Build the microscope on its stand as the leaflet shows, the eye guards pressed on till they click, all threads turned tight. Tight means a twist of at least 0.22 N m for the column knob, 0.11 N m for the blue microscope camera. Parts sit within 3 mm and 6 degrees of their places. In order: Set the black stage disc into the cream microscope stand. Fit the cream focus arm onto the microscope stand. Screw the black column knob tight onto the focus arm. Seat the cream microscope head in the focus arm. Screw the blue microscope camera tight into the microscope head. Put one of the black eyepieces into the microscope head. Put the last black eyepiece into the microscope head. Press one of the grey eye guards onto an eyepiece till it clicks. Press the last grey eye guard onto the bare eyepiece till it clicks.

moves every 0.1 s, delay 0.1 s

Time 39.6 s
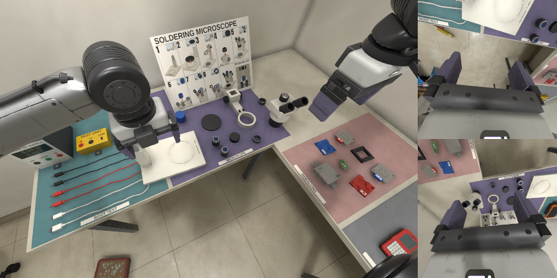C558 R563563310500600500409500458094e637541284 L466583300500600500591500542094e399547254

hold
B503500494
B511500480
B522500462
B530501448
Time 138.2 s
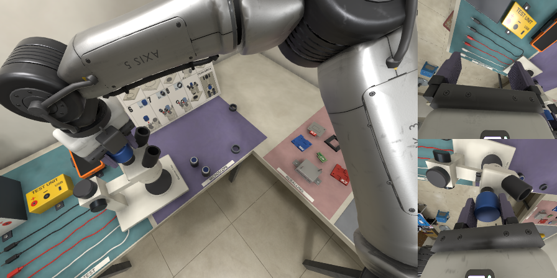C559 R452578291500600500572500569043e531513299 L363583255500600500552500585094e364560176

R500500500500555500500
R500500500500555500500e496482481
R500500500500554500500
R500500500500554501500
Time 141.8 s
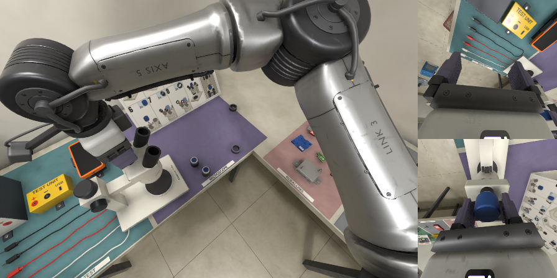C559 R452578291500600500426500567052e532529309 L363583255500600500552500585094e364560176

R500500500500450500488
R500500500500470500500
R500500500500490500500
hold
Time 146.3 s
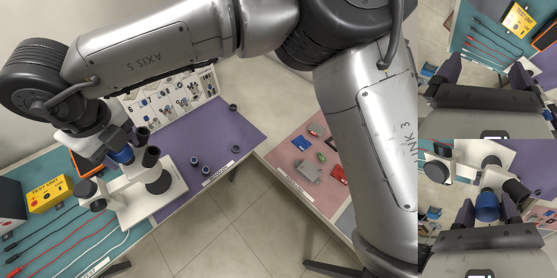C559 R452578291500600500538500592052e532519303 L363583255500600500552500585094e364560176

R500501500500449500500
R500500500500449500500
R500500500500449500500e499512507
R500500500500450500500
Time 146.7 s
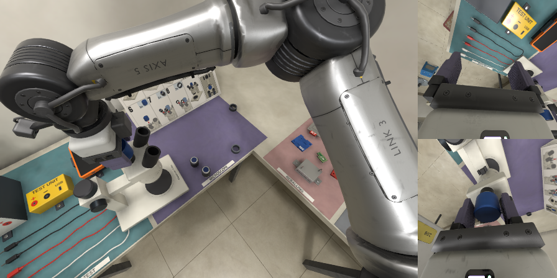C559 R452578291500600500462500593052e532526307 L363583255500600500552500585094e364560176

R500500500500450500500
R500500500500449500500
R500500500500449500500
R500500500500452500488e499511504
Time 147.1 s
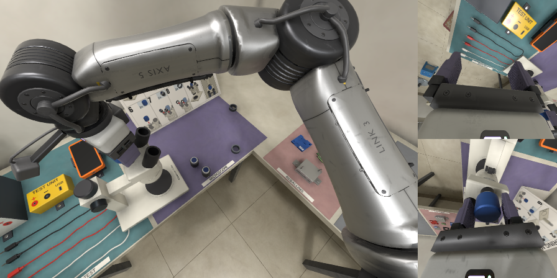C559 R452578291499600500409500540052e532532310 L363583255500600500552500585094e364560176

R500500500501471500500
hold
R500500500500499500500
R500501500500504500500
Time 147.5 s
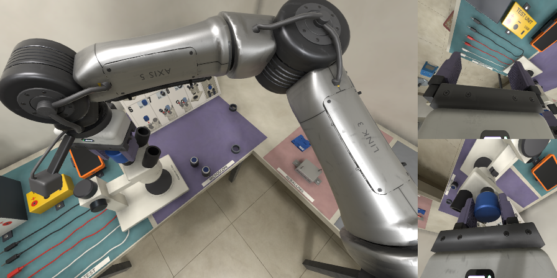C559 R452578291499600501400499506043e531535311 L363583255500600500552500585094e364560176

R500501500500523500500
R500501500499544500500
R500501500500553500500e502485494
R500501500500555500500
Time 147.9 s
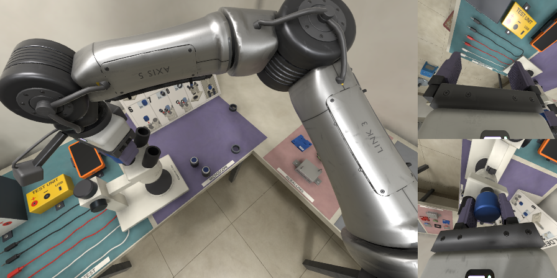C559 R452578291500600500413500549043e532533311 L363583255500600500552500585094e364560176

R500501500500555500500
R500501500500555500500
R500501500500555500500e501483491
R500501500500555500500
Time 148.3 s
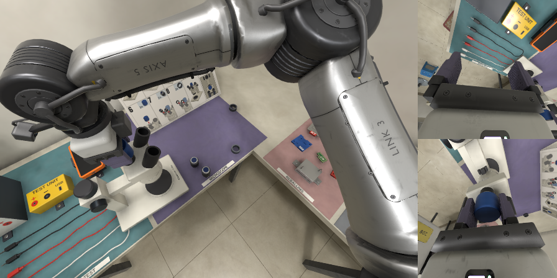C559 R452578291500600500477500597043e532526308 L363583255500600500552500585094e364560176

R500501500500555500500
R500501500500555500500
R500501500500555500500e499481486
R500501500500555500500
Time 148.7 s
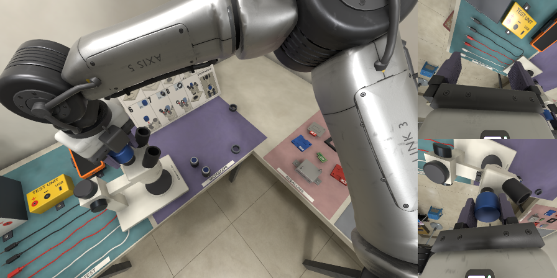C559 R452579291500600500557500582043e532519303 L363583255500600500552500585094e364560176

R500501500500555500500
R500501500500554500500
R500501500500554500500
R500501500500555500500e496481479
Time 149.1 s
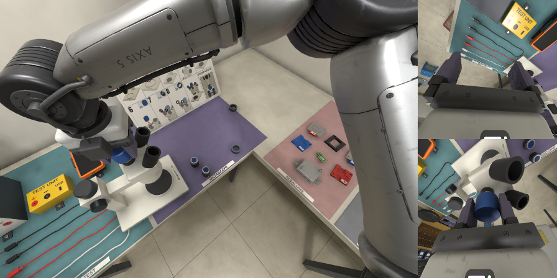C559 R452578290500600500599500514043e531511297 L363583255500600500552500585094e364560176

R500501500500555500500
R500501500500555500500
R500501500500555500500
R500501500500551500500
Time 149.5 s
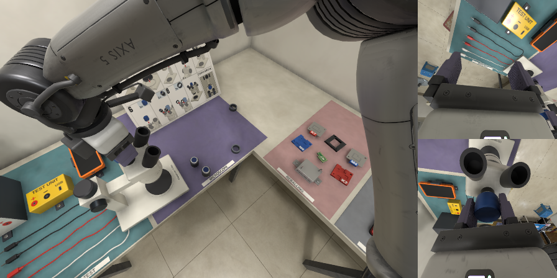C559 R452578291499600500570500428043e528502285 L363583255500600500552500585094e364560176

R500501501501532500500
hold
hold
hold
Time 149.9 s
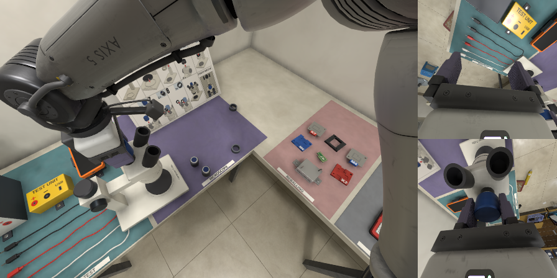C559 R452578291499600500546500411043e527499281 L363583255500600500552500585094e364560177

R500501500500499500510
R500501500500495500508
R500501500501476500500
R500501500501456500500
R500501500500447500500
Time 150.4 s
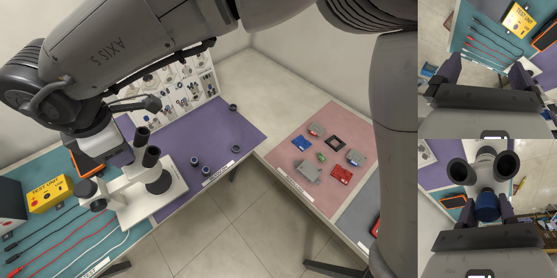C559 R452579291499600500573500432051e528502286 L363583255500600500552500585094e364560176

R500500500500446500500
R500499500501446500500
R500500500501447500500
R500500500500447500500
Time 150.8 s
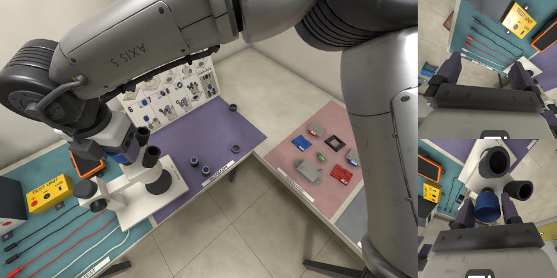C559 R452578290500600500600500497051e530508293 L363583255500600500552500585094e364560176

R500500500500447500500e503516515
R500500501500447500500
R500501500500447500500
R500500500500447500500
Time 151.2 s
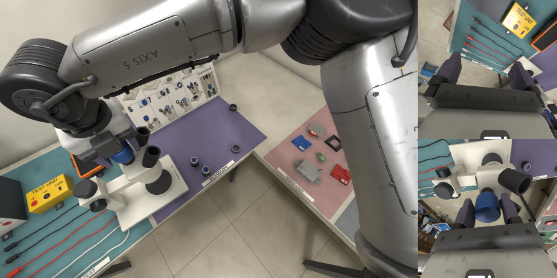C559 R452578291500600500572500570051e532515300 L363583255500600500552500585094e364560176

R500500500500447500500e501515511
R500500500500447500500
R500501500501450500497
R500501500500470500500
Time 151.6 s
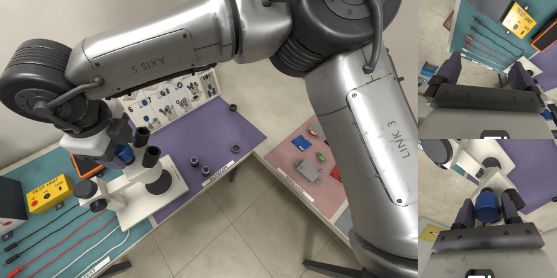C559 R452579291500600500500500600051e532523305 L363583255500600500552500585094e364560176

R500500500500490500497
R500500500500499500497
hold
R500500500500501500497
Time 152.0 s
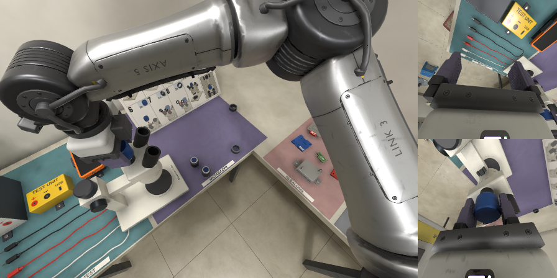C559 R452579291500600500482500598045e532525307 L363583255500600500552500585094e364560176

R500500500500504500500
R500500500500522500497
R500500500500542500500e500485491
R500500500500552500497
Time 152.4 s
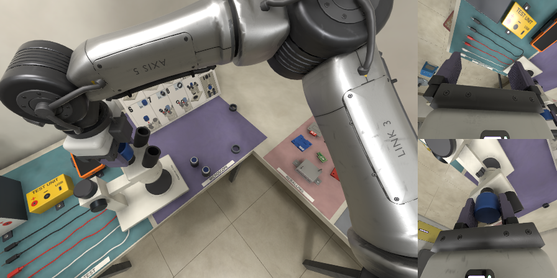C559 R452579291500600500515500599043e532522305 L363583255500600500552500585094e364560176

R500500500500553500497
R500500500500553500497
R500500500500553500497e498482486
R500500500500553500497
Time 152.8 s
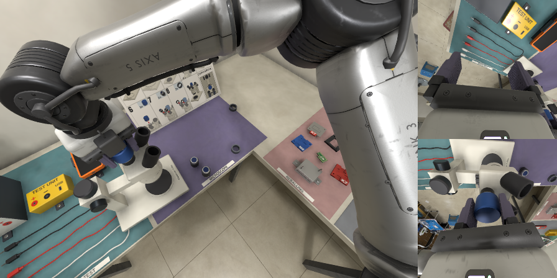C559 R452579291500600500576500565043e532517302 L363583255500600500552500585094e364560176

R500500500500553500497
R500500500500553500497
R500500500500553500500
R500500500500552500500e495482479
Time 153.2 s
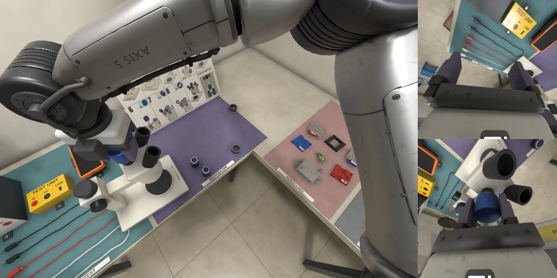C559 R452579290500600500598500481043e530508293 L363583255500600500552500585094e364560176

R500500500500552500497
R500500500500553500500
R500500500500553500500
R501500500500553500500
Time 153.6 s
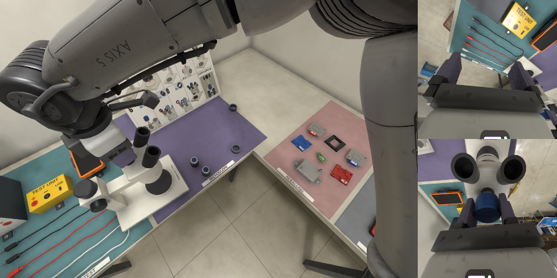C559 R452579291500600500555500416043e527501283 L363583255500600500552500585094e364560176

R501500500500549500500
R501500500500531500500
hold
hold
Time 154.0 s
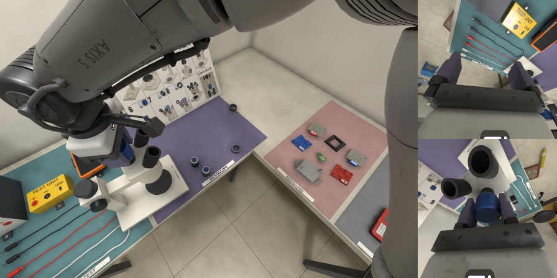C559 R452579291499600500511500401043e525497277 L363583255500600500552500585094e364560176

R500500500500500500497
R500500500500500500509
hold
R500500500500496500500
R500500500500478500500
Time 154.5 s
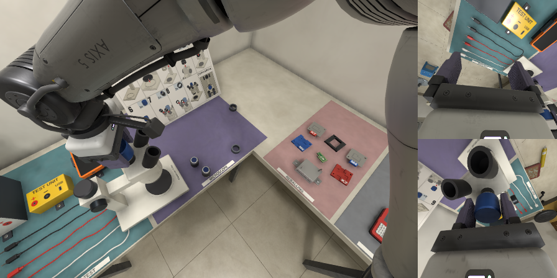C559 R452579290499600500513500401052e525497277 L363583255500600500552500585094e364560176

R500500501500460500500
R500500501501453500500
R500500500501452500500
R500500499500451500500
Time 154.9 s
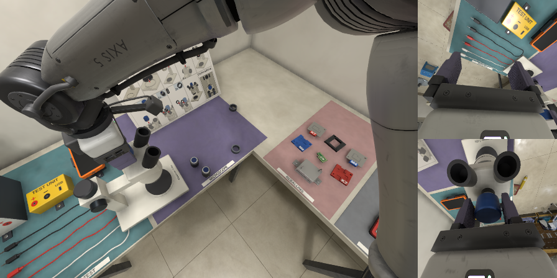C559 R452579291499600501564501423052e527501284 L363583255500600500552500585094e364560176

R500500500500455500496
R500500501500473500500
R500500500500491500500
hold
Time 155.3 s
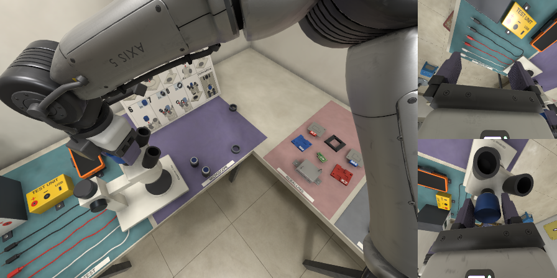C559 R452579291499600500594501466048e530506291 L363583255500600500552500585094e364560176

R500500499500501500496
R500500500
R500500500500504500496
R500500500500522500500
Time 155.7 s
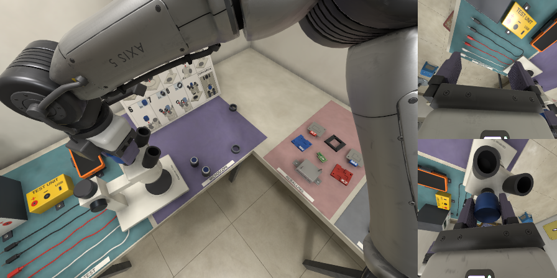C559 R452579291499600500593501464043e530506291 L363583255500600500552500585094e364560176

R500500500500542500496
R500500500500551500500
R500500501500553501500e492484474
R500500501500554501500
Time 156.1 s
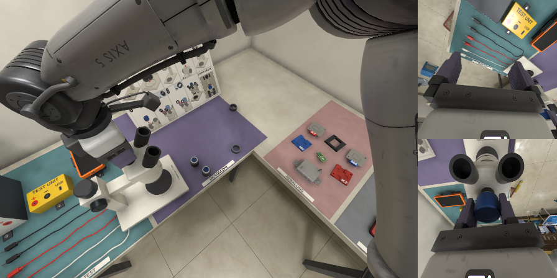C559 R452579291500600500558500419044e528502285 L363583255500600500552500585094e364560176

R500500500500551500500
R499500500500533500500
hold
hold
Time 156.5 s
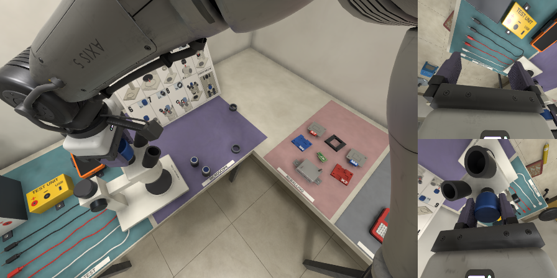C559 R452579291500600500504500400043e524497276 L363583255500600500552500585094e364560176

R501500501500501500506
R501500501500501500515
hold
hold
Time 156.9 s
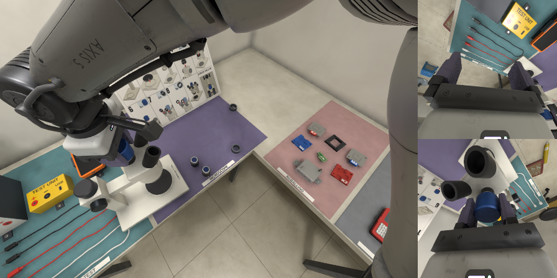C559 R452579291500600500504500400043e524497276 L363583255500600500552500585094e364560177

hold
R500500500
hold
R500500499500497500500
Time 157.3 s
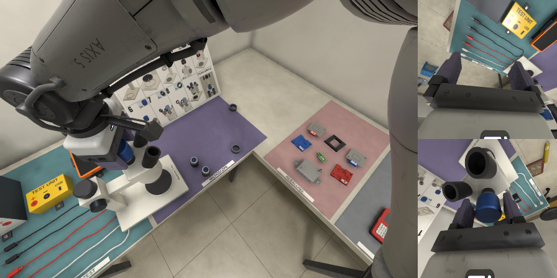C559 R452579291500600500503500400058e524497276 L363583255500600500552500585094e364560176

R500500500500479500500
R500500500500460500500
R500500500500451500500
R500500500500453500500
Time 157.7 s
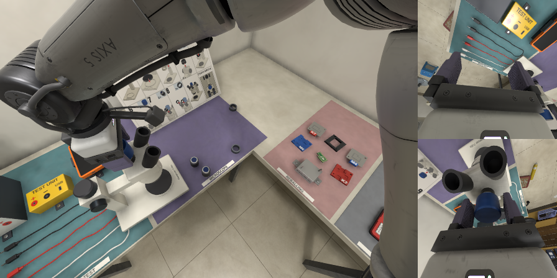C559 R452579291500600500542500409058e526499280 L363583255500600500552500585094e364560176

R500497500500471500500
R500492500500489500500
R500483500
R502475501500499500492
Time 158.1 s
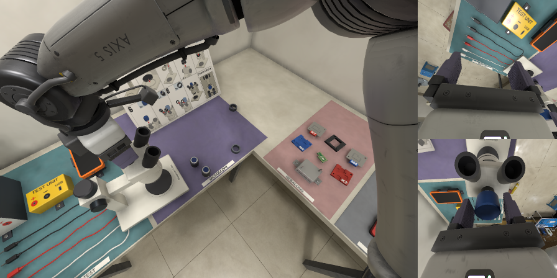C559 R452575291500600500572500431058e529501285 L363583255500600500552500585094e364560176

R507470504500495500500
R514470508500492500500
R524476514500488500500
R533484519500485500500
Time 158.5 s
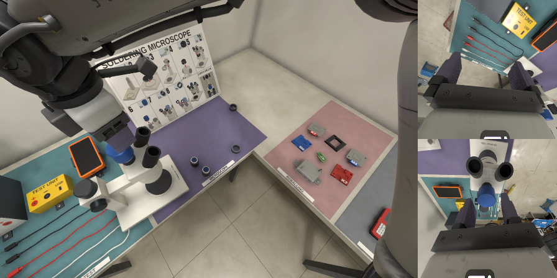C559 R457564293500600500578500438050e535499285 L363583255500600500552500585094e364560176

R541493523500483500500
R544499525500483500500
R542506524500483500500
R536513521500483499500
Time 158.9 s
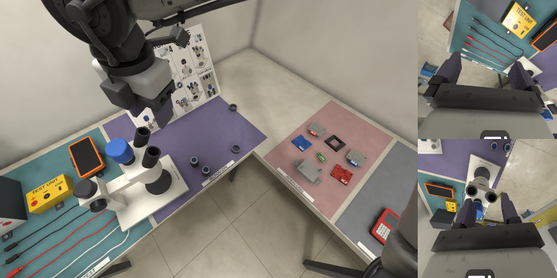C559 R475561303499600500591501459050e552499292 L363583255500600500552500585094e364560176

R526525515500483499500
R516536509500483500500e512515515
R508546505500483500500
R503551502501483500500
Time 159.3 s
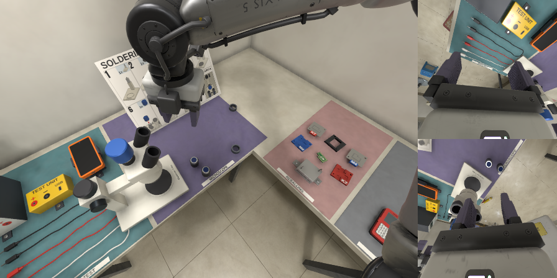C559 R485574309499600500599501485050e563505300 L363583255500600500552500585094e364560176

R501553501501483500500
R501553501500483500500
R501553501500483500500
R501553501500483500500
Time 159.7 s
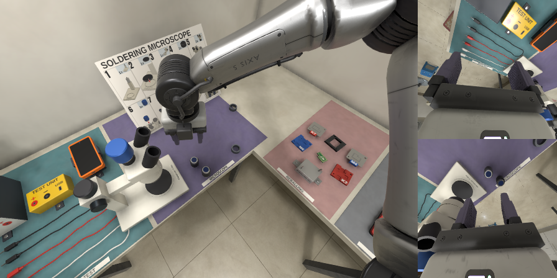C559 R486600310500600500599500514050e559519310 L363583255500600500552500585094e364560176

R501552500500484500500e486525513
R501550500500486500500e489529514
R501541501500488500500e496535516
R501533501500492500500
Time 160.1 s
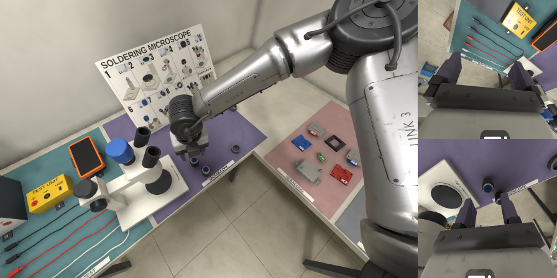C559 R486621310500600500593500536050e555533316 L363583255500600500552500585094e364560176

R501521501501496500500
R500511500
hold
hold
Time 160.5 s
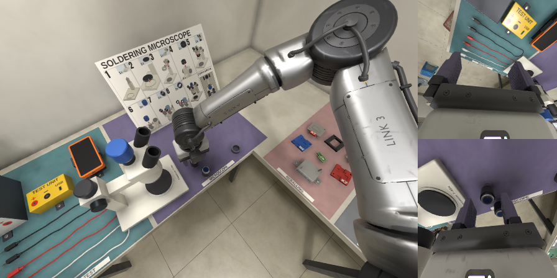C559 R486628310500600501592500539050e554537318 L363583255500600500552500585094e364560176

hold
R500500500
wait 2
R500503500
R500507500
R500512500e501514505
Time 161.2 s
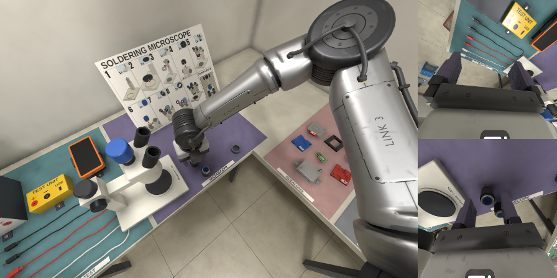C559 R486629310500600501592500539050e553538318 L363583255500600500552500585094e364560176

R500516500e502522507
R500517500e502519506
R500515499499500500460e498513503
R500510500500499500460
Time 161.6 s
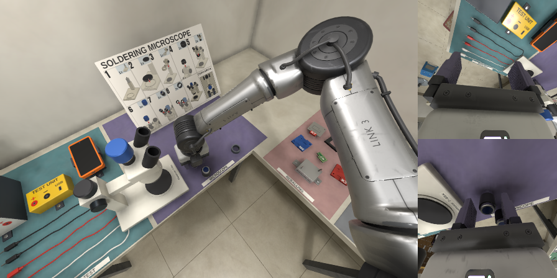C559 R486636310500600500592500539050e554545320 L363583255500600500552500585094e364560176

R500505500500500500460
R500502500500500500460
R500501500500500500464
R500500500
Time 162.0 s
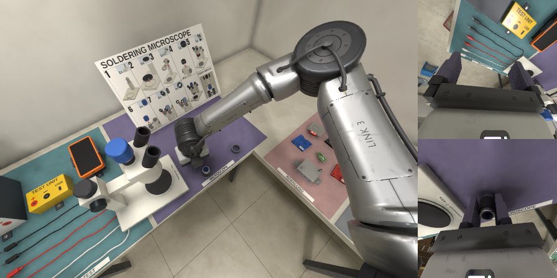C559 R486637310500600500592500540030e553546321 L363583255500600500552500585094e364560176

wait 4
R500497500
R500492500
R499482500499500501500
R498473500498499503500
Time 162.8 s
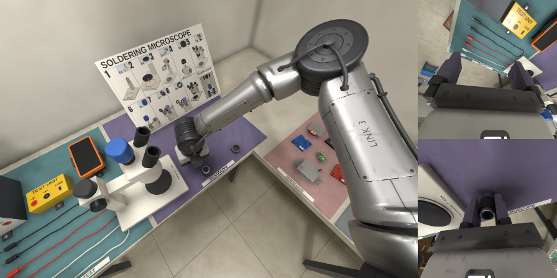C559 R486635310500600500592500539030e555544320 L363583255500600500552500585094e364560176

R496464500498498505500
R494457499497498507500
R492453499495498508500
R491452499495497509500e519484495
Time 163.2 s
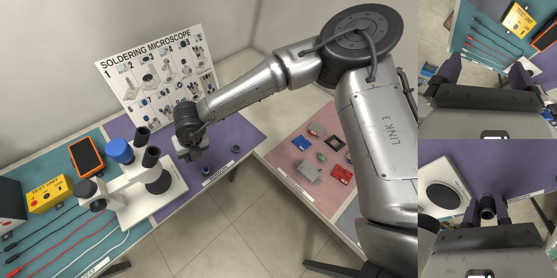C559 R484618310491600496590509541030e563538319 L363583255500600500552500585094e364560176

R491450499495497509500e518486495
R491450499495497509500e517490496
R491451499495497510500e515493496
R491451499495497510500e513492496
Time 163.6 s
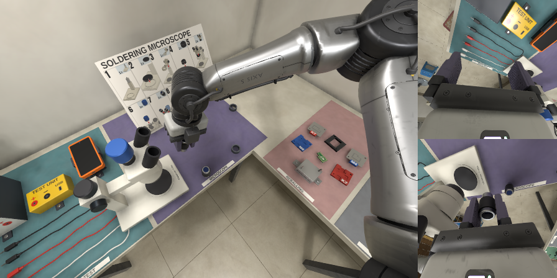C559 R480599309480597489587523544030e569533317 L363583255500600500552500585094e364560176

R490452499495497509500
R489454499495497509500
R484462498495498509500
R479471498495498509500
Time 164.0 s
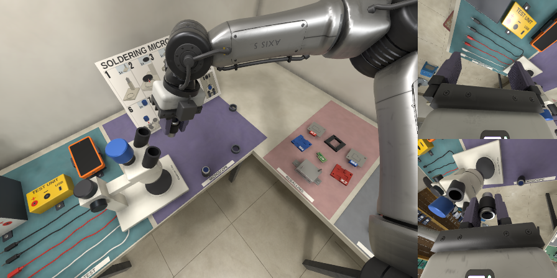C559 R476578309467592481580538546030e573531316 L363583255500600500552500585094e364560176

R476485497496498507500
R477496497498498505500
R484503498499499503500
R492504499
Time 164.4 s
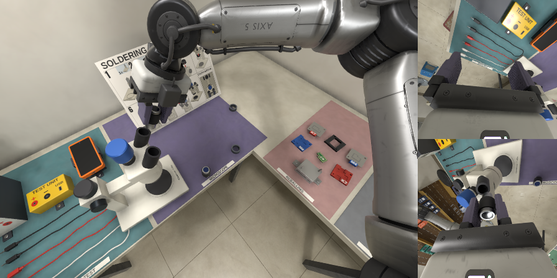C559 R466570307458587474574549546030e566532317 L363583255500600500552500585094e364560176

hold
hold
R500500500
hold
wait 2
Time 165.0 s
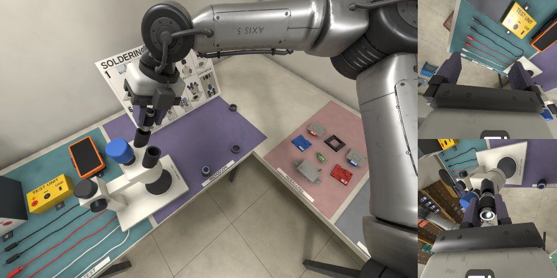C559 R465571307457587474574550545030e566532317 L363583255500600500552500585094e364560176

R499501500499500501500
R499502499
R498504498
R497506498
R496508498
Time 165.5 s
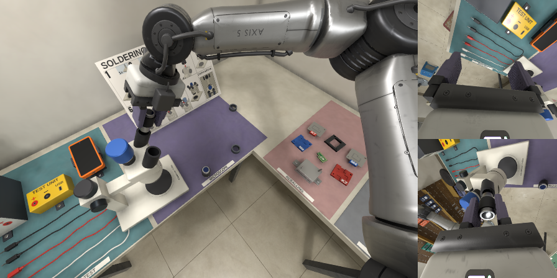C559 R464572307456586474573551545030e566533317 L363583255500600500552500585094e364560176

R496508498
R495508498
R495508499
R495507499
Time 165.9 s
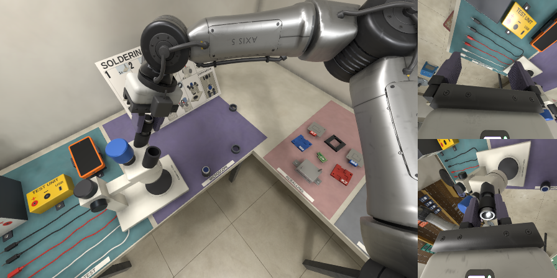C559 R462576306456586474573551545030e564534318 L363583255500600500552500585094e364560176

R495505500
R496503501
R498502501
R499502500
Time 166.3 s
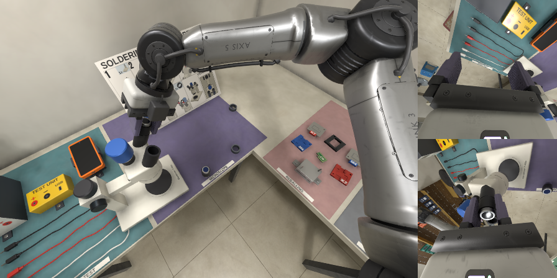C559 R460578306457586473573551545030e562535318 L363583255500600500552500585094e364560176

hold
hold
R499501500
R500501500500500500517
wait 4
